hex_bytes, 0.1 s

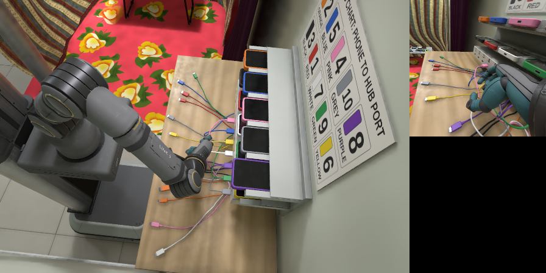R 3 732 351, -27 82 51, 79 -12 60, 14, tips 14 21 90, 14 58 92, 5 36 62. Base. Camera 832, 4 89 46, 100 -4 0

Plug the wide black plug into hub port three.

80B76982E8E17F56E2D46800800800800800800800800800800800800
